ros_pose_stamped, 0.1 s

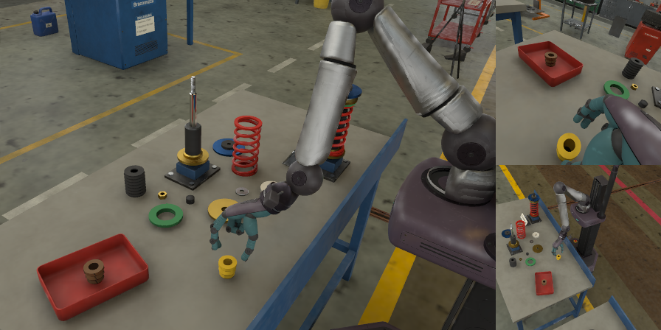R 434 274 816, -4 37 -93, 99 11 0, 55, tips 15 12 124, 23 82 125, 6 82 126, -10 40 66, -21 39 60. Base. Camera 65 869 1502, 42 -72 -55, -84 -54 7
pose: {position: {x: 0.4337, y: 0.2740, z: 0.8160}, orientation: {x: -0.656, y: -0.730, z: -0.128, w: 0.141}}
gripper: {position: 0.0554}
thumb: {thumb_x: 0.0148, thumb_y: 0.0117, thumb_z: 0.1242}
index: {index_x: 0.0234, index_y: 0.0824, index_z: 0.1253}
middle: {middle_x: 0.0062, middle_y: 0.0818, middle_z: 0.1255}
ring: {ring_x: -0.0100, ring_y: 0.0403, ring_z: 0.0661}
little: {little_x: -0.0211, little_y: 0.0395, little_z: 0.0595}
base: {forward: 0.0000, left: 0.0000, turn_left: 0.000}

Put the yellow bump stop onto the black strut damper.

pose: {position: {x: 0.4351, y: 0.2756, z: 0.8001}, orientation: {x: -0.656, y: -0.730, z: -0.128, w: 0.141}}
gripper: {position: 0.0558}
thumb: {thumb_x: 0.0149, thumb_y: 0.0114, thumb_z: 0.1243}
index: {index_x: 0.0234, index_y: 0.0826, index_z: 0.1253}
middle: {middle_x: 0.0062, middle_y: 0.0820, middle_z: 0.1255}
ring: {ring_x: -0.0100, ring_y: 0.0403, ring_z: 0.0662}
little: {little_x: -0.0215, little_y: 0.0395, little_z: 0.0589}
base: {forward: -0.0001, left: 0.0001, turn_left: 0.000}
